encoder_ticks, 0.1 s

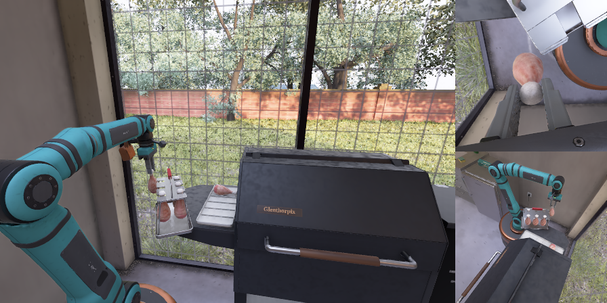R joints -71 -25 114 -3 88 -93, 187 326 1033, 7 4 -100, -27 -96 -6, 25. Base. Camera 303 -665 1380, 25 93 -26, 97 -26 1
1243,1761,3342,2015,3048,984,25,0,0,2048

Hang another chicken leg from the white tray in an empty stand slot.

1244,1688,3389,1994,3080,872,24,0,0,2048
